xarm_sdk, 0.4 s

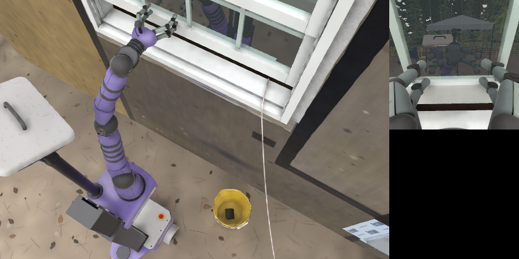R 557 3 1785, 100 0 3, 0 -100 0, 95, tips 18 -56 147, 18 55 147, -18 55 147, -18 -55 147. Camera -104 -567 2676, 34 24 -91, 52 -86 -3
arm.set_servo_cartesian([557.0, 3.1, 1785.3, -2.2, -88.3, -177.7])
arm.set_gripper_position(639)
arm.move_thumb(18.4, -55.8, 147.0)
arm.move_index(18.4, 55.1, 146.7)
arm.move_middle(-18.4, 55.1, 146.7)
arm.move_ring(-18.4, -54.8, 147.0)

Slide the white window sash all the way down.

arm.set_servo_cartesian([570.7, 3.4, 1771.9, 2.3, -87.8, -182.1])
arm.set_gripper_position(642)
arm.move_thumb(18.4, -55.9, 147.0)
arm.move_index(18.4, 55.9, 146.6)
arm.move_middle(-18.4, 55.9, 146.6)
arm.move_ring(-18.4, -55.1, 147.0)
